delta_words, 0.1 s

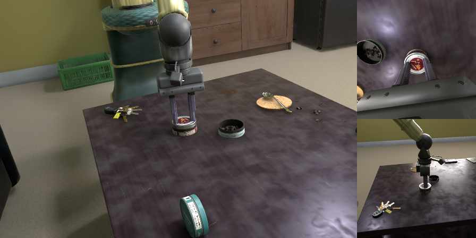R -28 376 782, -1 100 -2, -98 -1 -17, 34. Camera 419, -5 44 90, 99 11 0

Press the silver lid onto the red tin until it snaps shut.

R down 4 away 2 tipaway 0
